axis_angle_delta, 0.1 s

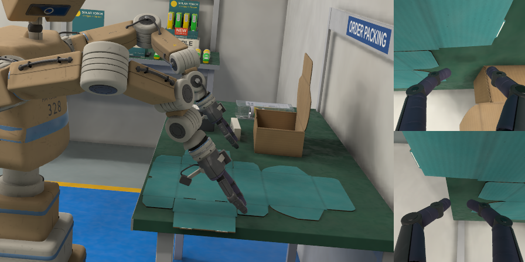R 603 -262 829, 64 -1 -77, 1 100 0, 25, tips 0 -22 146, 0 20 146. L 606 261 829, 64 0 -77, 0 100 0, 57, tips 0 52 146, 0 -21 147. Base. Camera 488 -1576 1347, 0 97 -26, 100 2 8

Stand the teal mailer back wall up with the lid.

right position: 0.0 0.0 0.0; gripper: 1.7; thumb: 0.0 0.5 0.0; index: 0.0 -0.4 0.0
left position: 0.0 0.0 0.0; gripper: 5.2; index: 0.0 0.6 0.0
base: 0.0 0.0 0.0
